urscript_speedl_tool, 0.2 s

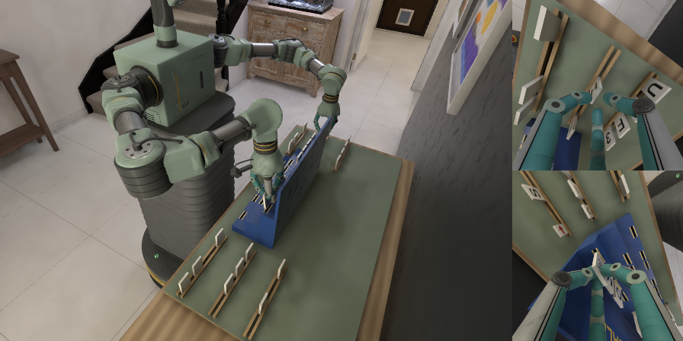R 62 588 561, 12 99 -6, -2 7 100, 2, tips 0 -7 146, 11 7 146, -6 3 146. L 332 711 1055, 5 100 -3, 86 -2 52, 20, tips 0 18 146, 16 -9 147, -16 -9 147. Base. Camera 804, 3 67 74, 100 -4 0

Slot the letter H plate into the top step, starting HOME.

speedl(in_tool([0.000, 0.000, 0.000, 0.00, 0.00, 0.00]), a=5) # right
rq_move(255) # right
set_thumb([0.000, 0.000, 0.000]) # right
set_index([0.000, 0.000, 0.000]) # right
set_middle([0.000, 0.000, 0.000]) # right
speedl(in_tool([0.000, -0.001, 0.012, 0.00, 0.00, 0.00]), a=5) # left
rq_move(218) # left
set_thumb([0.000, 0.000, 0.000]) # left
set_index([0.000, 0.000, 0.000]) # left
set_middle([0.000, 0.000, 0.000]) # left
set_base([0.000, 0.000, 0.00])
